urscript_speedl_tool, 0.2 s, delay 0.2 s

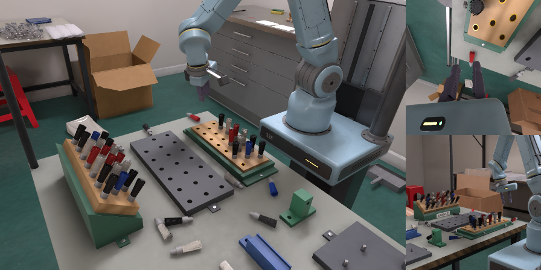R 11 388 844, 14 98 16, -46 21 -86, 25. Base. Camera 1307, 2 53 85, 100 -3 0

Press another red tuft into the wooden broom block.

speedl(in_tool([-0.067, -0.024, 0.083, -0.24, -0.48, 0.48]), a=5)
rq_move(167)
set_base([0.000, 0.000, 0.00])
